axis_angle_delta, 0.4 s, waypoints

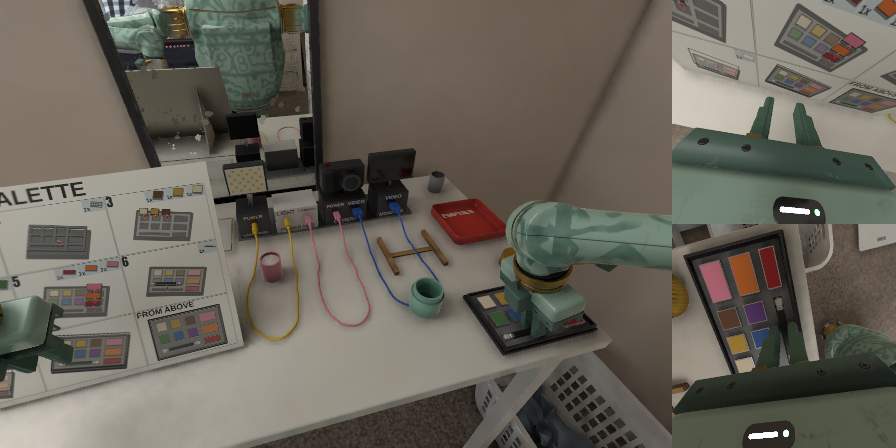R 430 -416 26, -8 -28 -96, -100 1 8, 13. L 502 282 106, 30 2 -95, 6 -100 -1, 29. Base. Camera 210 -21 488, 76 -19 -62, -25 -97 0

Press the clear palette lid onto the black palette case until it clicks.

right position: -0.1 0.2 1.9; rotation: 0.12 -0.99 0.03 1.7; gripper: 2.8
left position: 0.1 0.0 -0.1; rotation: 0.26 0.93 0.25 0.1
base: 0.0 0.0 0.0
